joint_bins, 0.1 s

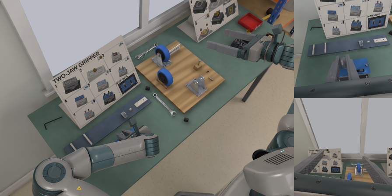R joints 82 78 -28 144 74 -81 -111, 500 -341 516, 94 17 -30, 10 -97 -24, 128. L joints 103 26 -114 135 -133 85 116, 569 87 152, 65 -1 -76, -1 -100 0, 18. Torso joints 657. Base. Camera 173 350 1212, 37 -38 -85, -66 -75 4

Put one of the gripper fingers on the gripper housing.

128 128 128 128 128 128 128 255 128 128 128 128 128 128 128 1 128 128 128 128
